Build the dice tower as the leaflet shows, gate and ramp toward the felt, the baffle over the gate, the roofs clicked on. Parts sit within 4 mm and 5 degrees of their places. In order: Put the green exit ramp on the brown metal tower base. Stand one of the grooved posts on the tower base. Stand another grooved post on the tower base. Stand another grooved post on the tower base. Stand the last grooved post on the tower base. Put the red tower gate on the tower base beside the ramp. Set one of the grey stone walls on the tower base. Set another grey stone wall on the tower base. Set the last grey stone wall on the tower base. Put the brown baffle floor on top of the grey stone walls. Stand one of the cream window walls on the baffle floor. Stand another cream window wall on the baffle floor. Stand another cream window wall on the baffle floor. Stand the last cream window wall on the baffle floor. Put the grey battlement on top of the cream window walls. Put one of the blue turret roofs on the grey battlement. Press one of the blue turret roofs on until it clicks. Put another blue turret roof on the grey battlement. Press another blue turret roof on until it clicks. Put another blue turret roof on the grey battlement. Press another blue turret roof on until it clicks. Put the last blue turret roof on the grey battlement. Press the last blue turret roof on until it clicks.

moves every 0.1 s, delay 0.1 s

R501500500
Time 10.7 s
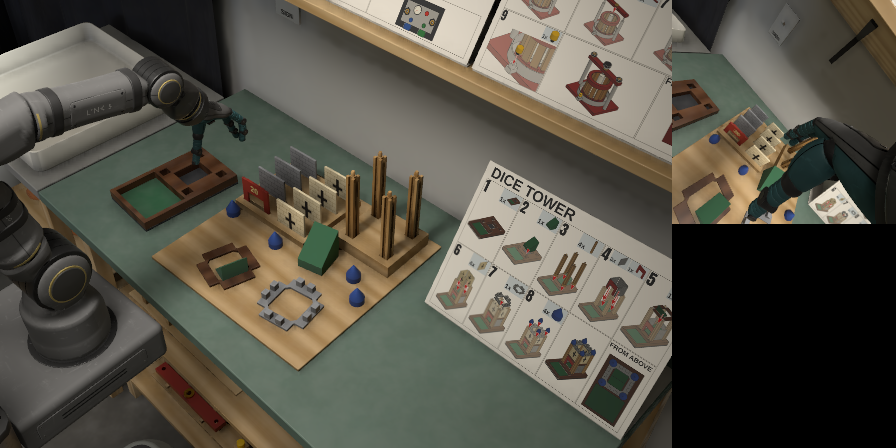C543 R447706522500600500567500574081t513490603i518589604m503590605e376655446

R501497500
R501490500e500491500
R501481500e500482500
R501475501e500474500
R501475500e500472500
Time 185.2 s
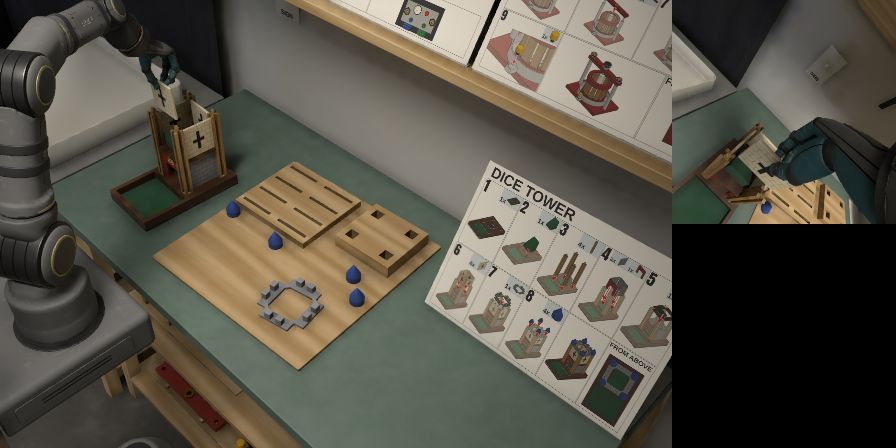C543 R411710578494600498571506570002t512532604i518547604m504547601e387648482

hold
hold
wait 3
R501501500500501501500
R501503500499502502500
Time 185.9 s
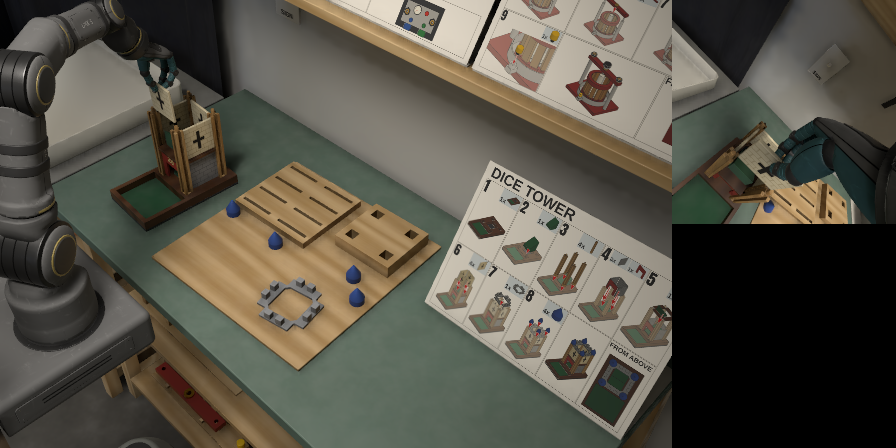C543 R411711578494600498571506570002t512532604i518547604m504547601e387648482

R501505501498503503500
R501506501498503503500
R501507501
R501507500
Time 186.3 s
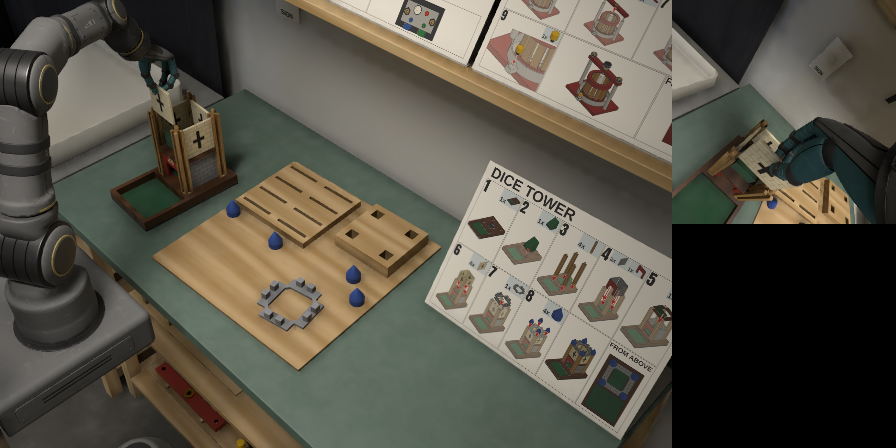C543 R411713578491599496573509568002t512532604i518547604m504547601e388648484

R501508500
R501507499
R501507499
R501506499
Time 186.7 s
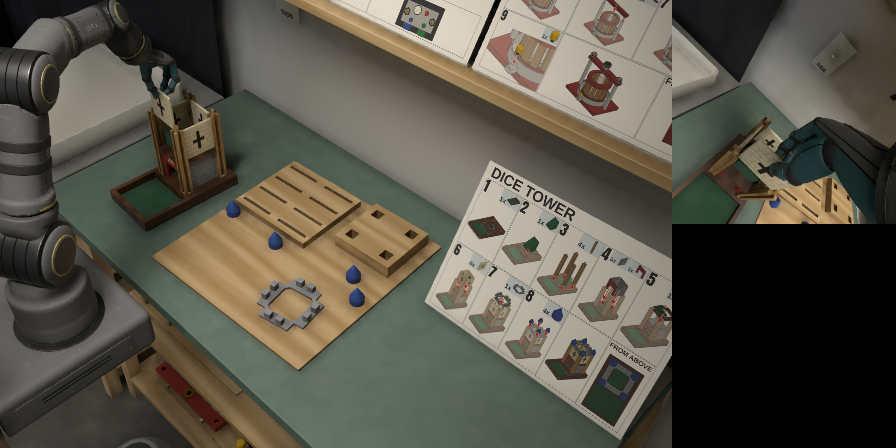C543 R411715578491599496573510568002t512532604i518547604m504547601e388648484

R501505500
hold
hold
hold
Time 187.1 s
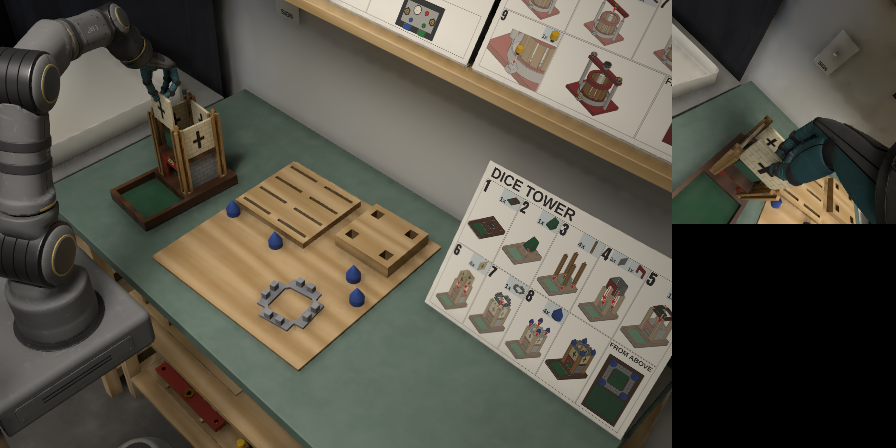C543 R411716578491599496573510568002t512532604i518547604m504547601e388649485

R501501499
R501507499
R501516499
R501527500
R501535500501499500500
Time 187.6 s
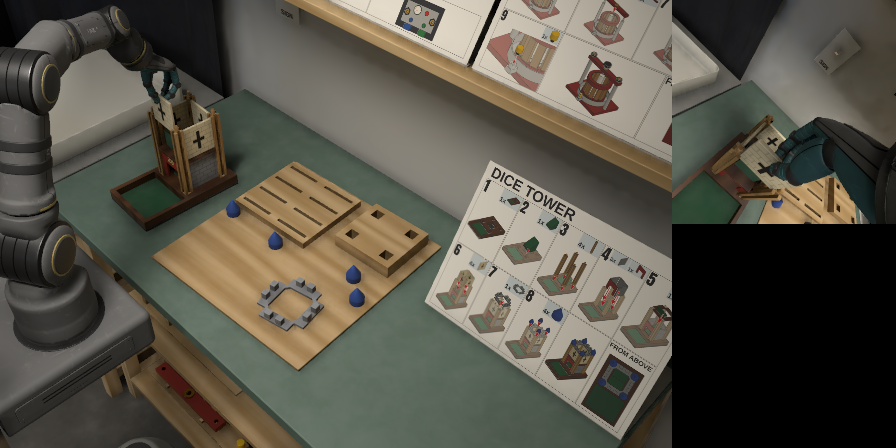C543 R411720578491599496573509568002t512532604i518547604m504547601e388649485

R501538499
R501535499
R500528499
R500520499e505503507
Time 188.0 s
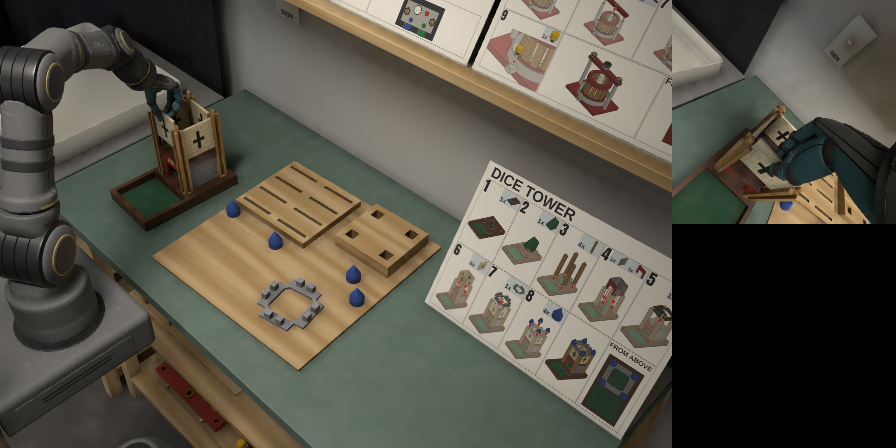C543 R411731578491600496572509568002t512532604i518547604m504547601e389651489

R501511500e504502504
R501505499
hold
hold
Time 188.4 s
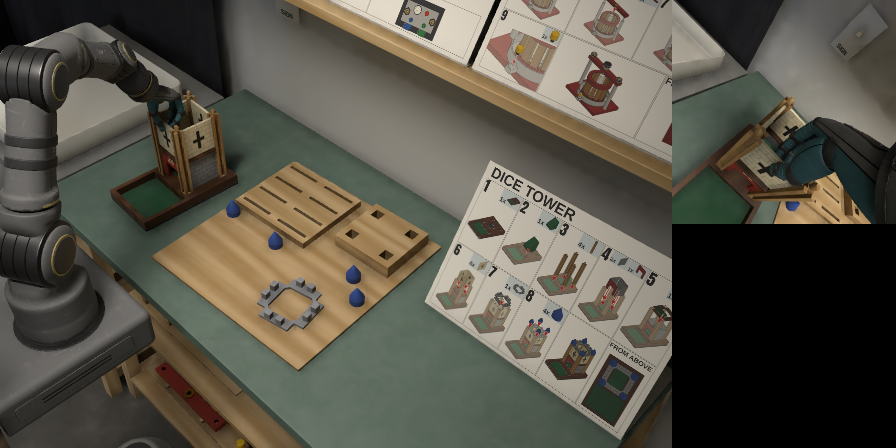C543 R411735578491600497572509568002t512532604i518547604m504546601e390651490

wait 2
R501501500t500503499i500498499m500499499
R501502500t499500500i500499500m500499500
R501501500t500499500i500501500m500501500
R501499500t500499500i500502500m500502500
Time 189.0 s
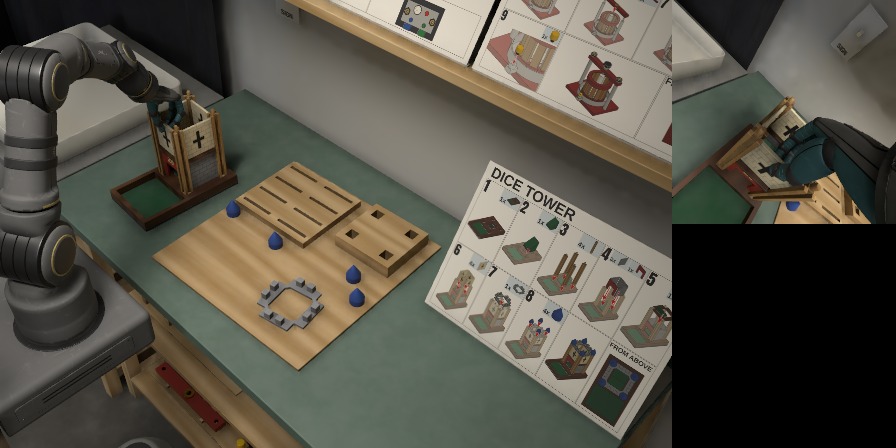C543 R410735578491600497572509568004t512531604i518547604m504547601e390651490

R501494500t500498500i500503500m500503500
R501488500t500497499i500503500m500503500
R501483499t500496500i500503501m500503501
R501481499t501495500i501503501m501503502
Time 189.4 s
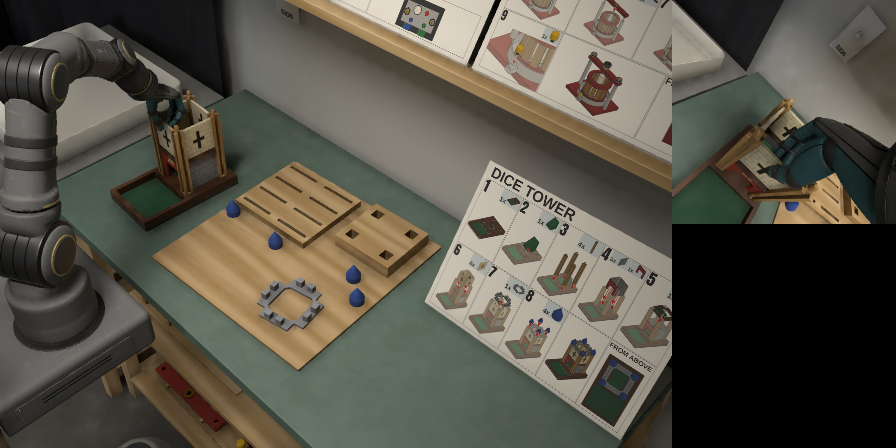C543 R410732578491600497573509568010t512528604i518551604m504550601e389651489

R501485499i502503501m501503503
Rm501503503
Ri501502501m501502502
hold
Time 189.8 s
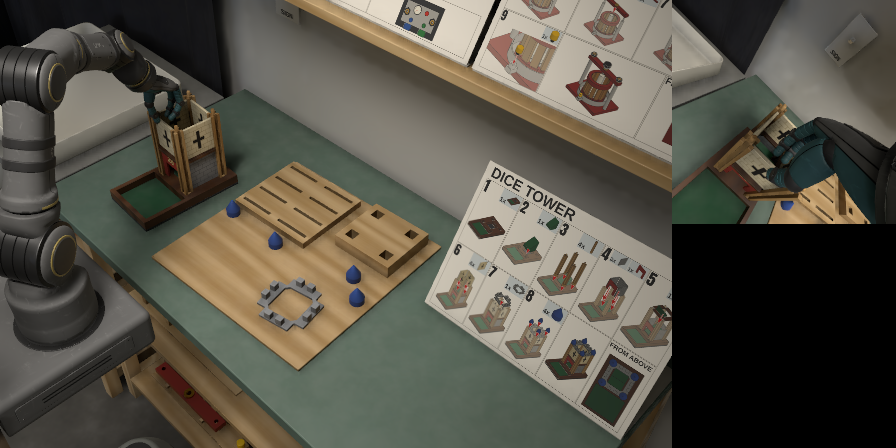C543 R410729578491600497572509568017t513524604i520554606m505554605e389650487

hold
Rt500499500i500502500
R501500500t499492502i499510502m499494495
Rt499479502i497523501m499484481
Rt500471500i494529499m500483467
Rt501473497i494524496m501490469
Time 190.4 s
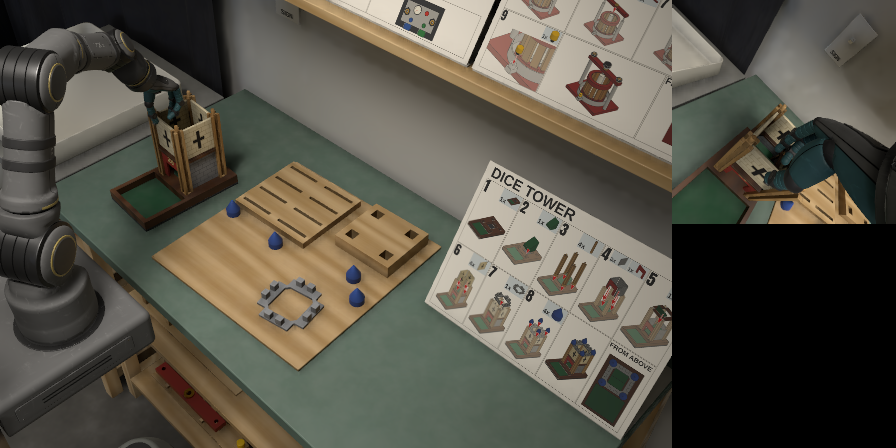C543 R410729578491600497572509568032t512512606i518570608m504542593e389650488

Rm501499478
Rm500500489
Rm500500494
hold
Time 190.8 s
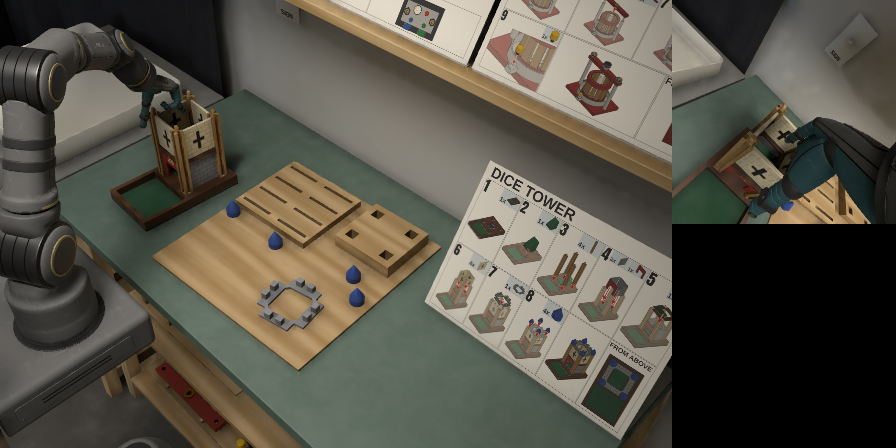C543 R410729578491600497572509568058t513490603i513585605m505537564e389650488

hold
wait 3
R509492497500503500500t500509501i500496500
R520484495500506500500t500515501i500491500
R538478488500511500500t500516501i500489500
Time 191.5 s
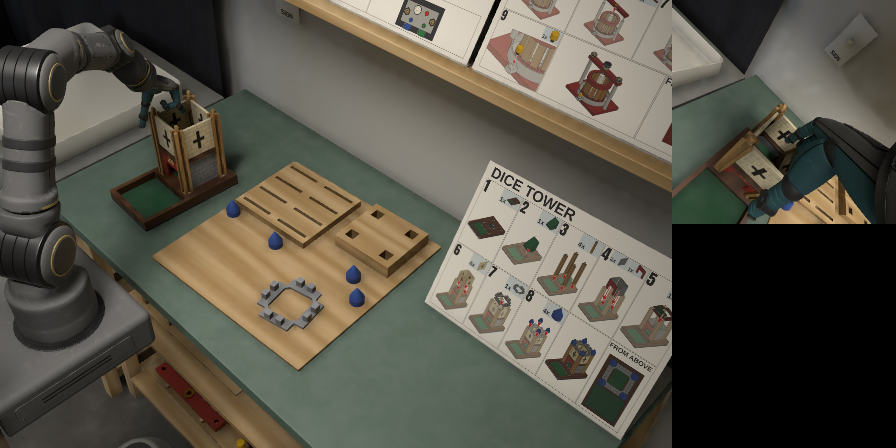C543 R411728578491600497573509567053t513494604i513582606m505537562e389650487

R553478480500515499500t500514500
R566483470500520499500t500514500i500492499
R572489462500524498500t500506500i500489500
R572498454500528498500t500504500i500490500
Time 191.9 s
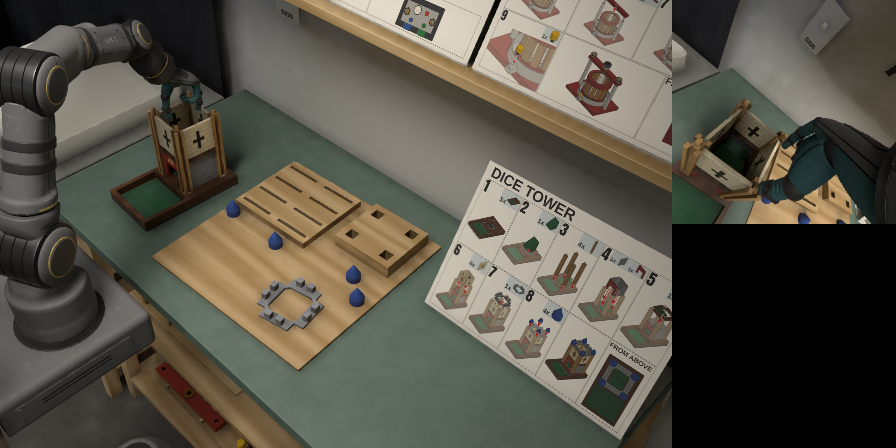C543 R431721570491600499586508551027t513513604i513568605m505537562e391648483

R569505448500530498500t500502500i500495500
R562514442500531498500i500498500
R556520437499532497500t500499500i500499500
R548527433499532497500t500503500i500494499m500500499
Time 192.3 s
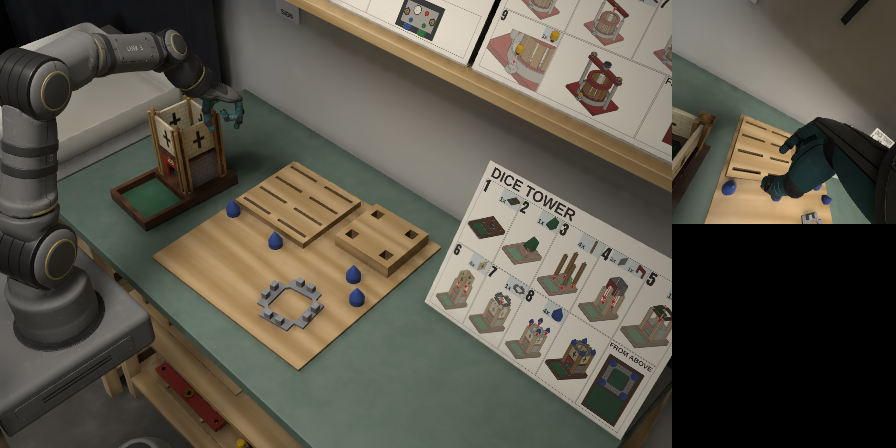C543 R452724553493600502598506520023t513514604i513563605m505537562e393648480

R541531430499533497500t500501500i500499500m500500501
R533537429499532498500t500503500i500497500m501500500
R526540428498532498500t500501500i500502500m500500501
R519544428498530498500
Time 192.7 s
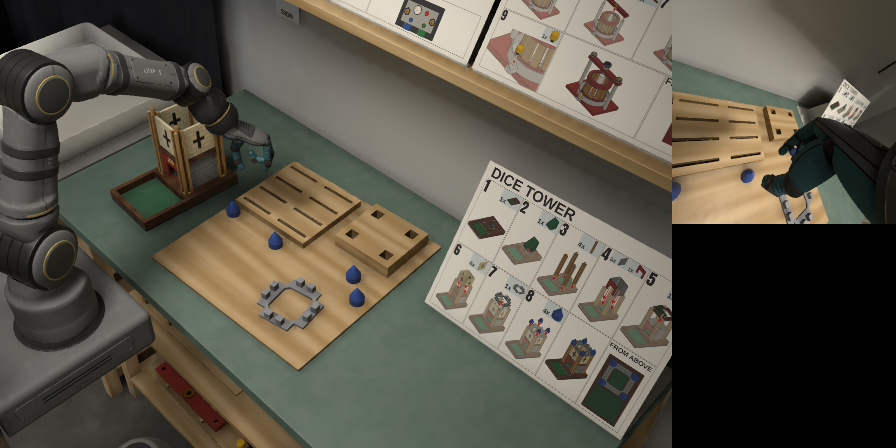C543 R463734533496600503599504488020t513516604i513560605m506536562e395648479

R514545428498529498500
R508546430498527498500
R503546435498524499500
R499542444498519499500
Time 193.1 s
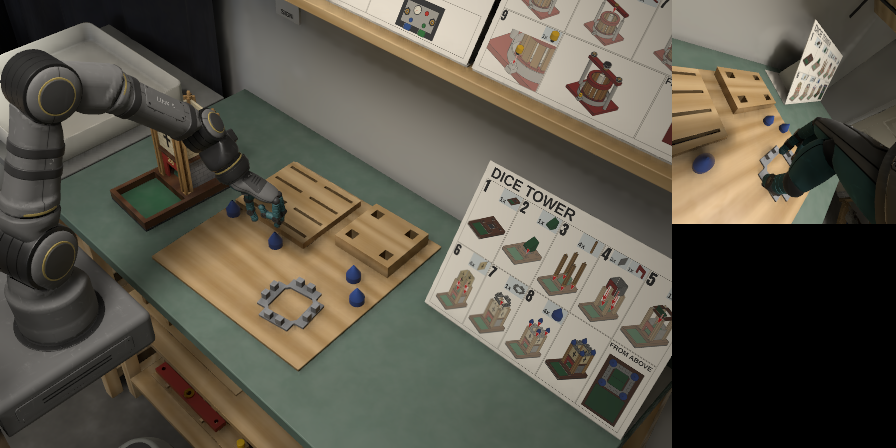C543 R467748510499600502590502457020t513516604i513562605m505537563e398649481

R497536455499514499500
R496528470499509500500
R497522482500505500500
R499514492
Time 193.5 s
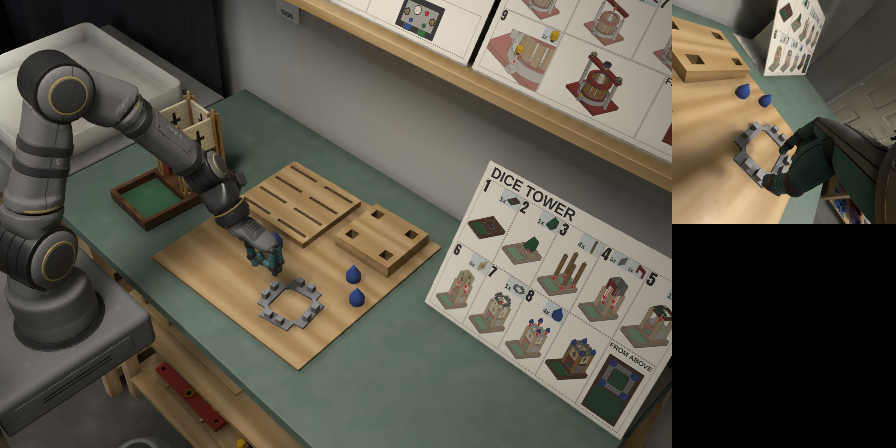C543 R466760496500600501583501444020t513516604i513562605m505537563e401651485

R500507497500501500500
hold
hold
hold
hold
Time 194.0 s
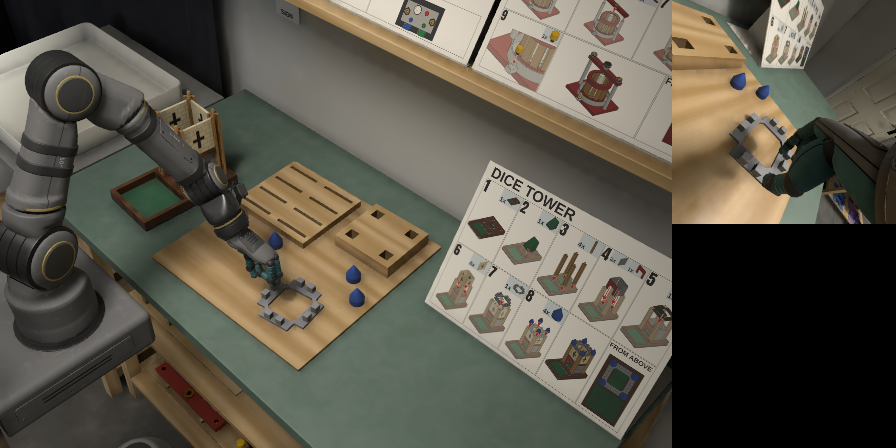C543 R466762495500600501582501442020t513516604i513562605m505537563e401652486

hold
R501507501t500505500i500496500
R501514502499500499500
R501522502
R500525501t499504500i499496500
R500522500t499504500
